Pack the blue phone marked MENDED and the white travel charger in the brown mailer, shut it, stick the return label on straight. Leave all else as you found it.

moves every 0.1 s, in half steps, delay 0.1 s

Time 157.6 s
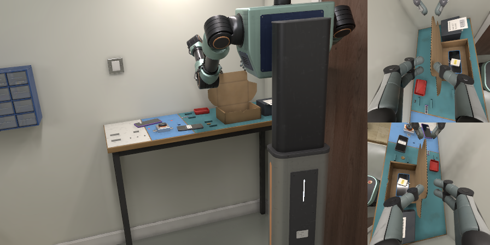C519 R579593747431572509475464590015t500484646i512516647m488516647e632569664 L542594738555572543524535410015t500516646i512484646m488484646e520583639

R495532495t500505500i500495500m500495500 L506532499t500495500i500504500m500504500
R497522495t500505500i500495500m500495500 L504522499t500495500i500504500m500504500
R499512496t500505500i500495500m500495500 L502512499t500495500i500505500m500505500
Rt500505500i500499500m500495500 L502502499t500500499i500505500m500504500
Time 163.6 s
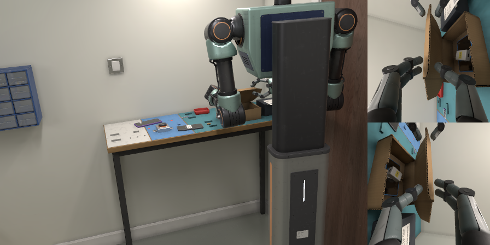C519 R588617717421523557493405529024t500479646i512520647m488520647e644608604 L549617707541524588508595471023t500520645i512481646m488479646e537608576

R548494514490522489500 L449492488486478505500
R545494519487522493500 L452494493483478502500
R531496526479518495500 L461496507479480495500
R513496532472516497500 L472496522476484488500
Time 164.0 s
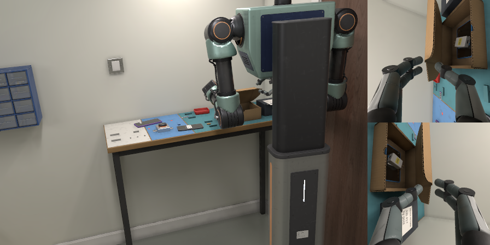C519 R598616721432533566492408538024t500479646i512520647m488520647e647608605 L539617706527534590511592462024t500521646i512481646m488480646e534608576

R501496537469514501500 L480496532473486483500
R496496536468512503500 L484496533474488481500
R496496526475508502500 L488496524479490485500
R497494514484506500500 L493496513486494490500
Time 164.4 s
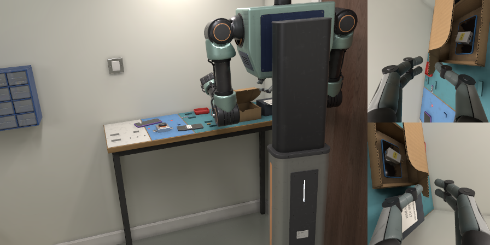C519 R598616729438547563497419558024t500479646i512520647m488520647e644606615 L535617712524547585526581448024t500521646i512481646m488480646e531608587

R499496504492504500500 L497494503
hold
hold
hold
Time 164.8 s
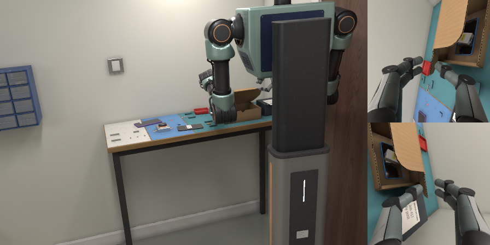C519 R598616730439550561499422563024t500479646i512520647m488520647e643606617 L534616713524550583529578444024t500521646i512481646m488480646e531608589

hold
hold
R498498500
R498498500 L500498498
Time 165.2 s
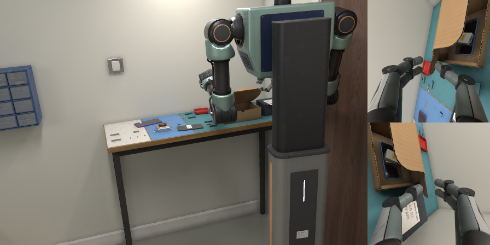C519 R598616730439550561498422563024t500479646i512520647m488520647e643606617 L534616714524550583529578445024t500521646i512481646m488480646e531608589

R500498500
hold
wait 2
R500502500t500501500i500499500m500499500 L500504502t500499499m500501500
R499510504t500505500i500495500m500495500 L501510506t500495499i500503500m500504500
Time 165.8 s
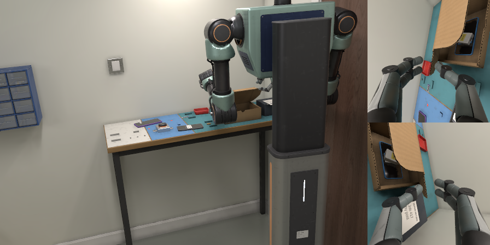C519 R598616730439550561498422563024t500479646i512520647m488520647e643605618 L534616714524550583529578445024t500521646i512481646m488480646e531608589

R497520512502500500500t500506500m500494500 L499520514t500494499i500504500
R496526516502502500500t500506500i500495500m500494500 L495526519502502500500t500496500m500504500
R496528518t500506500i500494500m500494500 L495528519t500496500i500504500m500505500
R496524516t500506500i500495500m500494500 L496524516t500496500i500504500
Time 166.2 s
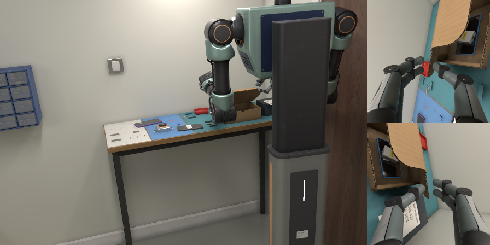C519 R597621733439550562499421562013t500485646i512515647m488514647e642605619 L534621717524550583528579445015t500516645i512484646m488484646e529608592

R497516512t500506500i500494500m500494500 L498516510t500496500i500504500m500505500
R499508506t500506500i500494500m500494500 L499508504t500496500i500504500m500505500
Rt500505500i500494500m500494500 L500502500t500496500i500504500m500505500
Rt500502499i500499499m500498499 Lt500496500i500504500m500505500
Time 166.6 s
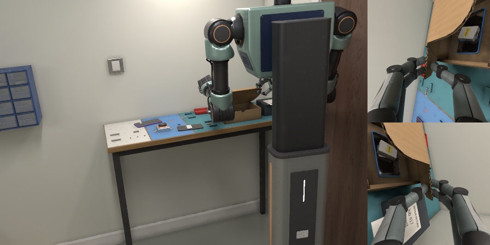C519 R597624736439550562499421562002t500491646i512509647m488509647e642604621 L533624720524550583528579445007t500512645i512488646m488488647e529608593

Rt500506497i500495497m500494497 Lt500496500i500504500m500505500
Rt500511494i500492496m500491495 Lt500498500i500504500m500501500
Rt500513493i500490495m500489495 Lt500499500i500501500m500501499
Lt500495497i500503498m500505497
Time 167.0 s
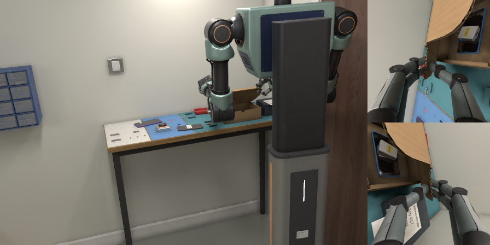C519 R597625736439550562499421562000t500492645i512508647m488508647e642604621 L533625720524550583528579445001t500509646i512491647m488491647e529608593

R500496500495502503500i500490496 L500496500497498495500t500490495i500507496m500509496
R500494500491504504500 L500496502492496490500t500488494i500509496m500511496
R499492504482508508500m500489495 L497492505487492485500m500510496
R499490506475510510500 L497490505482490479500
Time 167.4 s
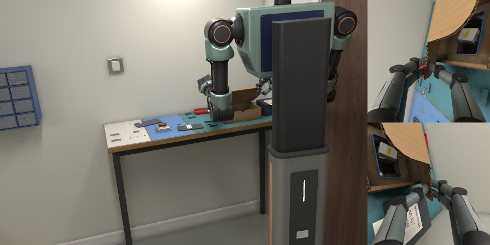C519 R596624736440552560503426567000t500493645i512508646m488508647e642604622 L533624720525552581535574442000t500508645i512492646m488492646e528607595

R498488508471512511500 L496488507479486476500
R498488508469514511500 L498488510479486476500
R496488507469516511500 L498488508479486475500i500506497
R496488507471516511500 L499490506479486475500
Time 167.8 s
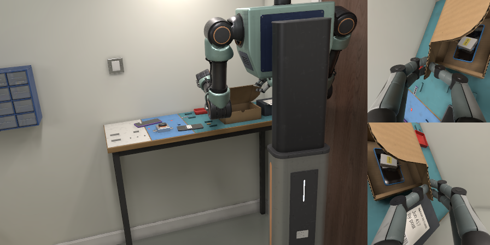C519 R596623738441560554516443581000t500492645i512507646m488508647e640601629 L533623722527560575552557436000t500508645i512493646m488492647e526606601

R495490503472516514500 L501490504481484475500
R496492499473518516500 L503492503484480473500
R495496495477520519500 L507496498488478472500
R496498491478522522500 L510498494492478471500i500505498m500512495
